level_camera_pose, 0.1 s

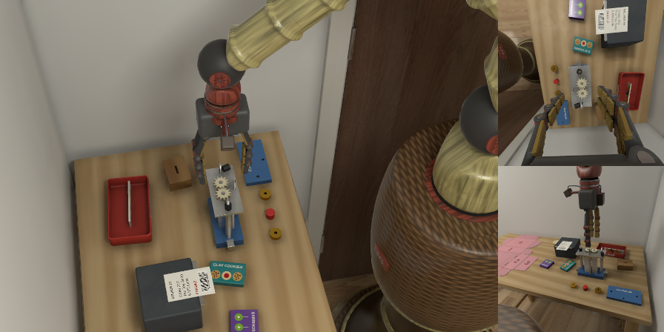R -45 1170 928, -1 100 -1, -99 -1 -17, 72. Camera 1359, 0 78 62, 100 0 0
R489792482499600499401499483072

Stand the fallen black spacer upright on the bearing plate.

R489792483490599495401489493032
